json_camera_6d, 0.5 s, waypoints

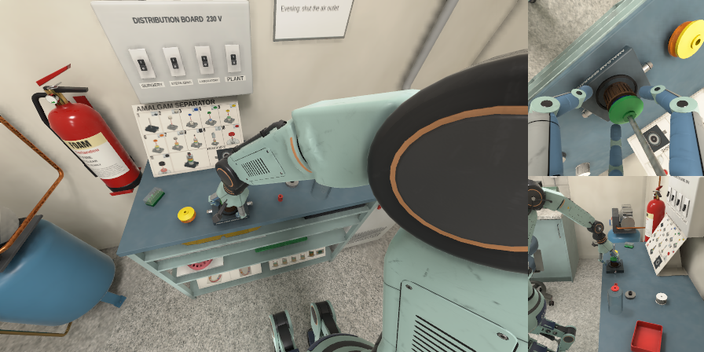R -115 93 612, -22 44 87, -57 -78 25, 76, tips 0 -46 147, 40 23 146, -40 23 146. Base. Head -11 46. Camera 573, 0 -70 -72
{"arm": {"position": [-0.115, 0.093, 0.612], "rotation": [-0.788, 0.443, -0.427, -0.574, -0.780, 0.250], "gripper": 0.076, "thumb": [0.000, -0.046, 0.147], "index": [0.040, 0.023, 0.146], "middle": [-0.040, 0.023, 0.146]}, "base": [0.000, 0.000, 0.000], "head": [-0.201, 0.801]}

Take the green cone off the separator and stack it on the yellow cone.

{"arm": {"position": [-0.115, 0.093, 0.612], "rotation": [-0.788, 0.443, -0.427, -0.574, -0.779, 0.250], "gripper": 0.051, "thumb": [0.000, -0.046, 0.147], "index": [0.027, 0.016, 0.147], "middle": [-0.027, 0.016, 0.147]}, "base": [0.000, 0.000, 0.000], "head": [-0.203, 0.800]}
